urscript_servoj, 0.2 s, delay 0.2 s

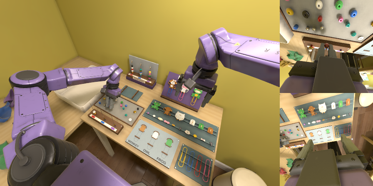R joints 134 1 58 77 113 93 -151, 488 39 286, 0 0 -100, 0 -100 0, 94. L joints 102 74 60 97 62 116 163, 394 425 64, -42 -1 -91, 2 -100 0, 16. Torso joints 769. Base. Camera 117 42 652, 57 36 -74, 53 -85 0
servoj([2.3390, 0.0260, 1.0038, 1.3501, 1.9747, 1.6239, -2.6357]) # right
rq_move(0) # right
servoj([1.7834, 1.2896, 1.0453, 1.6910, 1.0872, 2.0171, 2.8472]) # left
rq_move(211) # left
set_torso([0.769])
set_base([0.000, 0.000, 0.0000])

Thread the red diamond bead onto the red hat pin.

servoj([2.3401, 0.0255, 1.0044, 1.3511, 1.9746, 1.6236, -2.6340]) # right
servoj([2.0616, 1.4823, 0.9933, 1.8028, 0.8098, 2.4221, 2.5551]) # left
rq_move(224) # left
set_base([0.000, 0.000, 0.0002])
